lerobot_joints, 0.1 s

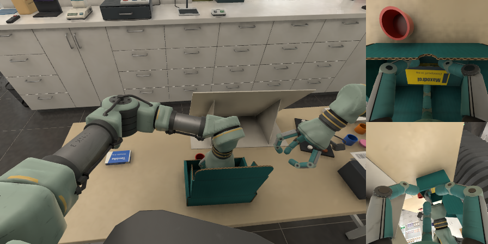R joints 96 47 -112 85 -76 82 32, 494 -223 138, -22 45 -86, -82 39 42, 36, tips 0 -26 133, 23 13 132, -22 13 132. L joints 74 10 -95 96 -136 101 13, 428 -24 31, -4 -1 -100, 73 -68 -2, 58, tips 0 35 145, 28 -10 144, -40 -23 147. Torso joints 436. Base. Camera 106 17 624, 68 16 -72, 23 -97 0
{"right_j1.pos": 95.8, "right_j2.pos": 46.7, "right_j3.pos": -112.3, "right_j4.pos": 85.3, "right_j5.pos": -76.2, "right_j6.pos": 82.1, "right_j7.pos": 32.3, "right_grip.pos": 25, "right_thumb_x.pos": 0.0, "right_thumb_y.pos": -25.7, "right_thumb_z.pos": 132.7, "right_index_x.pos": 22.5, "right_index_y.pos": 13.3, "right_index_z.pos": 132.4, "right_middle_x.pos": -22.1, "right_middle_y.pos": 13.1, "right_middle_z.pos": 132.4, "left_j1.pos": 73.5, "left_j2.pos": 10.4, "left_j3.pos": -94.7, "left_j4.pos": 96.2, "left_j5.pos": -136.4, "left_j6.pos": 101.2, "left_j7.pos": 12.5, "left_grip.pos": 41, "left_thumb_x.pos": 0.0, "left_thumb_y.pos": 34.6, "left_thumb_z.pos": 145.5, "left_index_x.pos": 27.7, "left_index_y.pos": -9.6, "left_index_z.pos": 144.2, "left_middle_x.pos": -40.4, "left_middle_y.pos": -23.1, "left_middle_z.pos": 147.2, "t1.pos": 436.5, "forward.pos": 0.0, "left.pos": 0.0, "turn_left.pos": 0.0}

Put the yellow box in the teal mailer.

{"right_j1.pos": 95.8, "right_j2.pos": 46.7, "right_j3.pos": -112.3, "right_j4.pos": 85.3, "right_j5.pos": -76.1, "right_j6.pos": 82.2, "right_j7.pos": 32.3, "right_grip.pos": 25, "right_thumb_x.pos": 0.0, "right_thumb_y.pos": -26.2, "right_thumb_z.pos": 132.7, "right_index_x.pos": 22.4, "right_index_y.pos": 13.2, "right_index_z.pos": 132.3, "right_middle_x.pos": -22.3, "right_middle_y.pos": 13.3, "right_middle_z.pos": 132.5, "left_j1.pos": 72.5, "left_j2.pos": 10.4, "left_j3.pos": -95.1, "left_j4.pos": 95.5, "left_j5.pos": -137.1, "left_j6.pos": 100.1, "left_j7.pos": 12.6, "left_grip.pos": 30, "left_thumb_x.pos": 0.0, "left_thumb_y.pos": 29.1, "left_thumb_z.pos": 144.1, "left_index_x.pos": 19.7, "left_index_y.pos": -14.7, "left_index_z.pos": 143.2, "left_middle_x.pos": -20.8, "left_middle_y.pos": -9.9, "left_middle_z.pos": 142.2, "t1.pos": 436.5, "forward.pos": 0.0, "left.pos": 0.1, "turn_left.pos": 0.0}
